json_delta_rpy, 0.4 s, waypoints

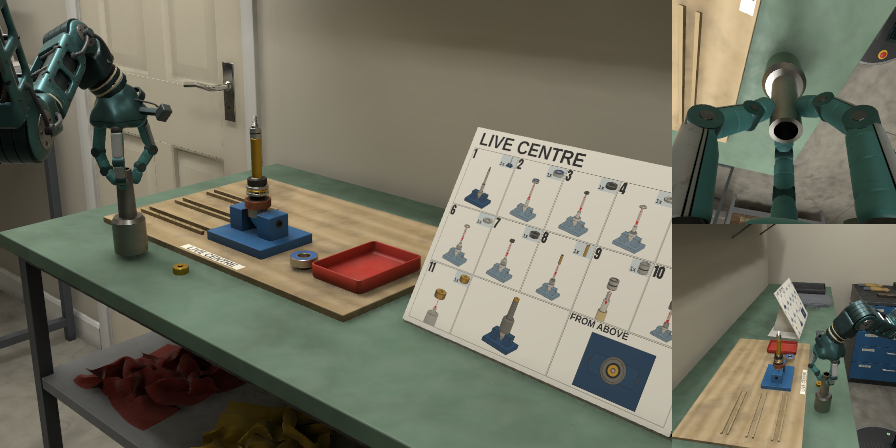R 476 196 140, 0 0 -100, -95 31 0, 20, tips 0 -18 151, 17 10 152, -16 9 151. Camera -484 -966 552, 76 56 -32, 59 -80 -1

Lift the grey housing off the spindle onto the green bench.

{"arm": {"position": {"x": -1.1, "y": 0.1, "z": -6.2}, "rotation": {"roll": 0.0, "pitch": -0.1, "yaw": 0.0}, "grip": 0.24, "thumb": {"thumb_x": 0.0, "thumb_y": 34.0, "thumb_z": -24.0}, "index": {"index_x": -46.0, "index_y": -22.0, "index_z": -45.0}, "middle": {"middle_x": 44.0, "middle_y": -22.0, "middle_z": -43.0}}}
